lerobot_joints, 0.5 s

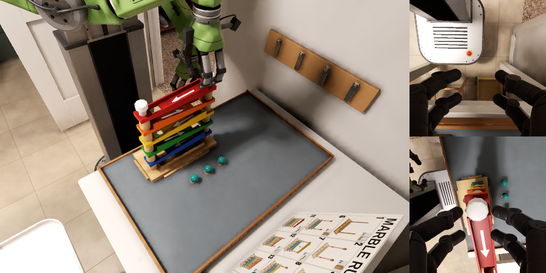R joints -48 -25 83 56 63 -151 118, 338 88 1048, 0 0 -100, 99 -13 0, 37, tips 18 -27 147, 18 26 146, -18 26 146, -18 -26 146. L joints -9 -58 23 111 30 -97 -52, 136 186 812, -9 0 -100, 1 100 0, 44, tips 19 30 146, 18 -30 147, -18 -30 146, -18 30 147. Torso joints 832. Base. Camera 752 -263 1446, -48 44 -76, 62 78 6
{"right_j1.pos": -47.9, "right_j2.pos": -25.1, "right_j3.pos": 83.4, "right_j4.pos": 55.6, "right_j5.pos": 62.8, "right_j6.pos": -151.0, "right_j7.pos": 118.2, "right_grip.pos": 29, "right_thumb_x.pos": 18.2, "right_thumb_y.pos": -26.6, "right_thumb_z.pos": 146.6, "right_index_x.pos": 18.4, "right_index_y.pos": 26.4, "right_index_z.pos": 146.2, "right_middle_x.pos": -18.4, "right_middle_y.pos": 25.6, "right_middle_z.pos": 146.2, "right_ring_x.pos": -18.4, "right_ring_y.pos": -25.9, "right_ring_z.pos": 146.3, "left_j1.pos": -9.2, "left_j2.pos": -57.9, "left_j3.pos": 22.9, "left_j4.pos": 111.3, "left_j5.pos": 30.4, "left_j6.pos": -97.3, "left_j7.pos": -51.8, "left_grip.pos": 35, "left_thumb_x.pos": 18.5, "left_thumb_y.pos": 29.9, "left_thumb_z.pos": 146.2, "left_index_x.pos": 18.4, "left_index_y.pos": -29.8, "left_index_z.pos": 146.7, "left_middle_x.pos": -18.4, "left_middle_y.pos": -29.9, "left_middle_z.pos": 146.2, "left_ring_x.pos": -18.4, "left_ring_y.pos": 30.1, "left_ring_z.pos": 146.6, "t1.pos": 831.6, "forward.pos": 0.0, "left.pos": 0.0, "turn_left.pos": 0.0}

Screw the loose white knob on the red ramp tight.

{"right_j1.pos": -46.7, "right_j2.pos": -20.0, "right_j3.pos": 80.9, "right_j4.pos": 52.5, "right_j5.pos": 61.6, "right_j6.pos": -149.4, "right_j7.pos": 49.3, "right_grip.pos": 30, "right_thumb_x.pos": 18.2, "right_thumb_y.pos": -26.8, "right_thumb_z.pos": 146.6, "right_index_x.pos": 18.4, "right_index_y.pos": 26.6, "right_index_z.pos": 146.2, "right_middle_x.pos": -18.4, "right_middle_y.pos": 26.6, "right_middle_z.pos": 146.2, "right_ring_x.pos": -18.4, "right_ring_y.pos": -26.9, "right_ring_z.pos": 146.3, "left_j1.pos": -9.2, "left_j2.pos": -57.7, "left_j3.pos": 22.8, "left_j4.pos": 111.1, "left_j5.pos": 30.3, "left_j6.pos": -97.1, "left_j7.pos": -51.9, "left_grip.pos": 34, "left_thumb_x.pos": 18.5, "left_thumb_y.pos": 30.0, "left_thumb_z.pos": 146.2, "left_index_x.pos": 18.4, "left_index_y.pos": -29.9, "left_index_z.pos": 146.6, "left_middle_x.pos": -18.4, "left_middle_y.pos": -30.0, "left_middle_z.pos": 146.2, "left_ring_x.pos": -18.4, "left_ring_y.pos": 30.2, "left_ring_z.pos": 146.5, "t1.pos": 832.7, "forward.pos": 0.0, "left.pos": 0.1, "turn_left.pos": 0.0}
